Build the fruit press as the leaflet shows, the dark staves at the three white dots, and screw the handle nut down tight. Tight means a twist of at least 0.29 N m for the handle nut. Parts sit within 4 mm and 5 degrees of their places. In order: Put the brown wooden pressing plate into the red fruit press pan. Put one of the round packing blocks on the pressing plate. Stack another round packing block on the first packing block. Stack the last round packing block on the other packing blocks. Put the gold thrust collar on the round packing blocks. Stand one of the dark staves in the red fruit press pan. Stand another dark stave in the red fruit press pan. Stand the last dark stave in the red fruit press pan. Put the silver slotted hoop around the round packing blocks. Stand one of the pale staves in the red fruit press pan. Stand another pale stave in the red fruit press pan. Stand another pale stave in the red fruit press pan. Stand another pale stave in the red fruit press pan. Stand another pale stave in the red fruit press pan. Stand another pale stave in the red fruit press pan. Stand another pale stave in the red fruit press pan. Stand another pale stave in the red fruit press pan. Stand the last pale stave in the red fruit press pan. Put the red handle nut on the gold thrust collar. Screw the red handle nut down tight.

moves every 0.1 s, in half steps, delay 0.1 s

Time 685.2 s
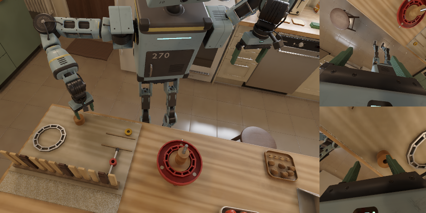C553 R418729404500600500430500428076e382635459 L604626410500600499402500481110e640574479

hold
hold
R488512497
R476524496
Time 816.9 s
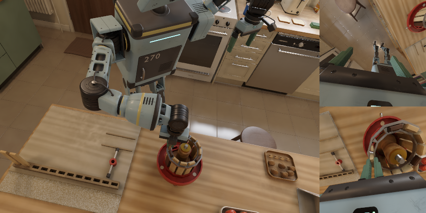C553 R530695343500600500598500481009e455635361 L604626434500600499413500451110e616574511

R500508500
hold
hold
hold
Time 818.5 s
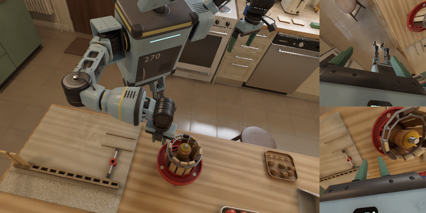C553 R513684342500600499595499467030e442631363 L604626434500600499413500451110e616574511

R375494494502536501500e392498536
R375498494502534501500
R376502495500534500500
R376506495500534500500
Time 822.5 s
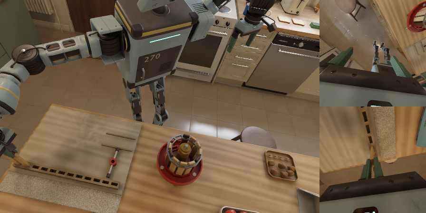C553 R364707333501600500481500402009e379641408 L604626434500600499413500451110e616574511

R521460512e490506519
R554460517502496501500e490508527
R586458519500492500500e488506528
R607460520502490501500e492504519
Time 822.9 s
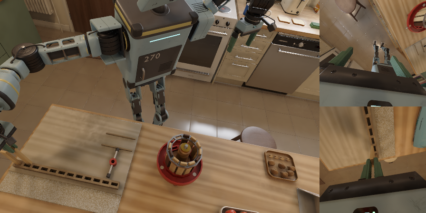C553 R369698335501600499482500402009e377641412 L604626434501600499413500451110e615573511

R619456519501490498500
R620458517501488498500
R623462517501488498500
R624462515501490498500
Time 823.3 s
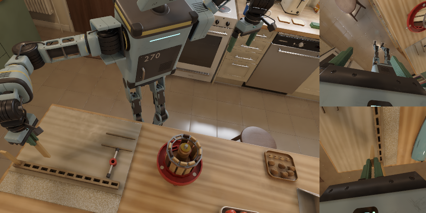C553 R393688340500600499490499400009e376641414 L604626434500600499413500451110e615573511

R624462515501490498500
R625462514501488498500
R628462513501488498500
R627464512501490498500
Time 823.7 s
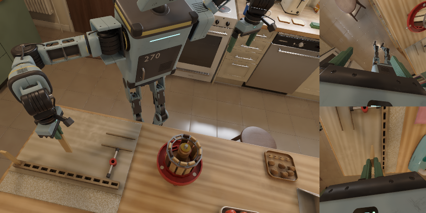C553 R419680344500600499498499400009e379639408 L604626434500600499413500451110e615573511

R625466514501490498500
R624466512500490500500
R624466512500488500500
R624466512501488498500e568468427
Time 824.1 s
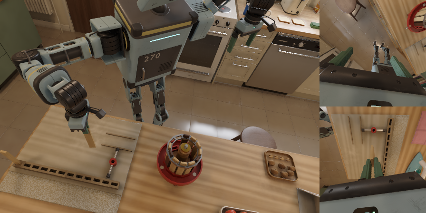C553 R446672347500600499506499400009e388636394 L604626434500600499413500451110e615573511

R625466511501490498500
R625464511500490500500
R625468511500490500500
R625470511500490500500
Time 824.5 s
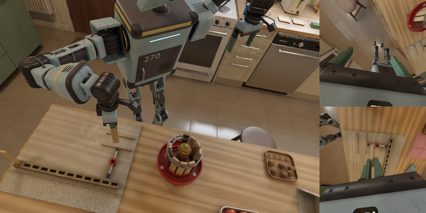C553 R469666349500600500513500401009e404629378 L604626434500600499413500451110e615573511

R625470511499488497500
R625470511499488497500e606466460
R625470511500490500500e612464469
R625472511500490500500e616468476
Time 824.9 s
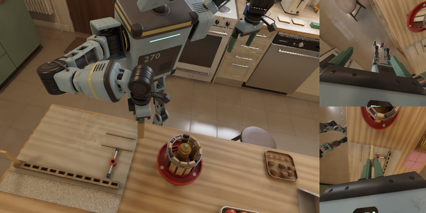C553 R500658352500600500522500402009e427622367 L604626434501600499413500451110e615574511

R625474511499488497500
R623482510498488499500
R614484509498488499500
R589496506
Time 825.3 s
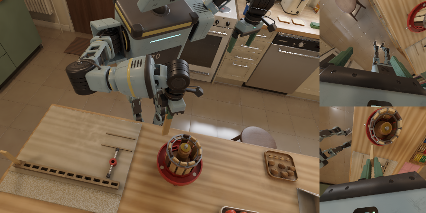C553 R526653355500600500530500405009e453617364 L604626434500600499413500451110e615574511

R557506504
R526508500500498500500
hold
R498500499
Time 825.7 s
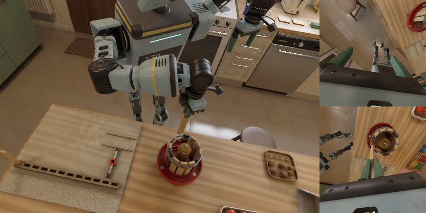C553 R541653356500600500534500406009e467616366 L604626434500600499413500451110e615574511

hold
hold
R498516499
R498530499
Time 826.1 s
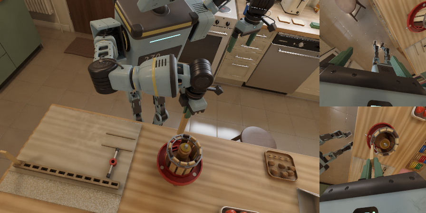C553 R540653356500600500534500406009e467616366 L604626434500600499413500451110e615574511

R498534499
R500526500
R499522502
R500522500
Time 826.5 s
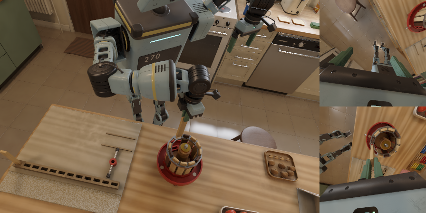C553 R540659356500600500534500406009e466619365 L604626434500600499413500451110e616574511

R500528500
R500538500
R500554500
R500568500e493526496
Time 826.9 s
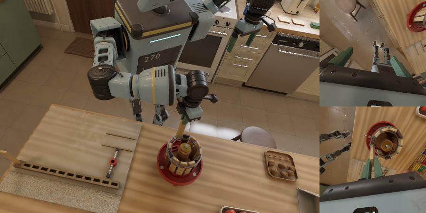C553 R540665356500600500534500406009e465622364 L604626434500600499413500451110e616574511

R500576500
R500574500
R500570500
R500558500
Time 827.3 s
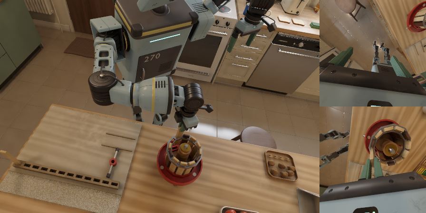C553 R540679356500600500534500406009e464629363 L604626434500600499413500451110e615574511

R500542500
R500532500
R500530500
R500530500
